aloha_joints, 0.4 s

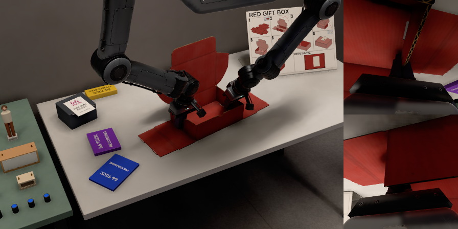R joints 15 39 -99 83 24 -36 68, 261 -187 20, 47 12 -87, -24 97 0, 7. L joints 4 18 -77 78 10 -61 83, 215 45 18, 21 6 -98, -25 97 0, 7. Torso joints 687. Base. Camera -1036 553 1045, 76 -29 -59, -36 -93 -1
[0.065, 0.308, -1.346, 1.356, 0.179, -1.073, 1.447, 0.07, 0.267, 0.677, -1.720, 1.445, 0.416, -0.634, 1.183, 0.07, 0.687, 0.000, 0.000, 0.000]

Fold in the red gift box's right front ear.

[0.065, 0.312, -1.340, 1.366, 0.176, -1.077, 1.446, 0.32, 0.262, 0.659, -1.722, 1.405, 0.418, -0.605, 1.191, 0.04, 0.687, 0.000, 0.000, 0.000]
